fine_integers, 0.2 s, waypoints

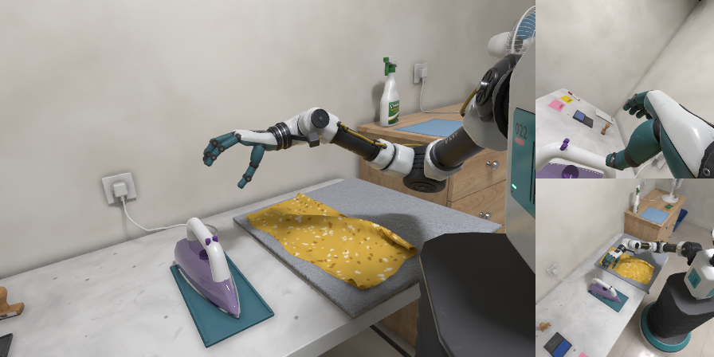R 561 -246 272, 54 47 -70, 53 45 72, 80, tips 15 -1 124, 21 94 125, 4 94 125, -12 95 122, -27 95 107. Camera 255 386 491, 30 -90 -33, -95 -28 -9
56132,-24574,27226,10950,23928,10147,8044,1548,-117,12427,2126,9439,12526,433,9414,12503,-1241,9454,12167,-2735,9537,10685

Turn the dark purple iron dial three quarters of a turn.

55748,-25053,29065,11400,24280,9429,8051,1533,-95,12431,2122,9452,12524,437,9427,12505,-1237,9460,12166,-2715,9548,10641
